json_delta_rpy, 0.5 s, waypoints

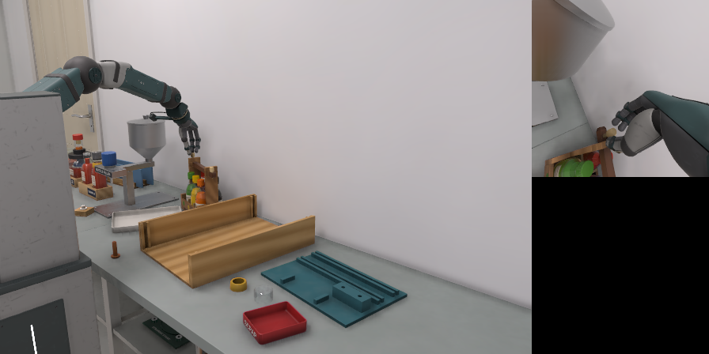R 315 -723 216, -8 -8 -99, 45 -89 3, 20, tips 16 28 125, 24 63 126, 6 63 125. Base. Camera -1056 205 555, 70 -67 -26, -69 -72 0

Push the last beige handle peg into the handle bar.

{"arm": {"position": {"x": -0.1, "y": -2.2, "z": 6.9}, "rotation": {"roll": 2.9, "pitch": -1.3, "yaw": -3.0}, "grip": 0.18, "thumb": {"thumb_x": -1.1, "thumb_y": 2.8, "thumb_z": -0.2}, "index": {"index_x": 0.0, "index_y": 0.3, "index_z": 0.0}, "middle": {"middle_x": 0.0, "middle_y": -0.1, "middle_z": 0.0}}}
